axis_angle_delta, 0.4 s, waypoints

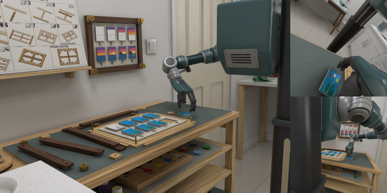R 404 -131 58, 0 0 -100, -96 27 0, 78, tips 15 0 124, 24 93 125, 7 93 126, -10 40 66, -21 39 59. Base. Camera -322 891 357, 68 -70 -19, -72 -69 -4

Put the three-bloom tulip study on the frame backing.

position: 0.0 -0.1 -2.9; rotation: 0.10 -0.66 -0.74 0.7; gripper: 7.8; thumb: 0.0 0.1 0.0; index: 0.0 0.0 0.0; middle: 0.0 0.0 0.0; ring: 0.0 0.0 0.0; little: 0.1 0.0 0.0
base: 0.0 0.0 0.0
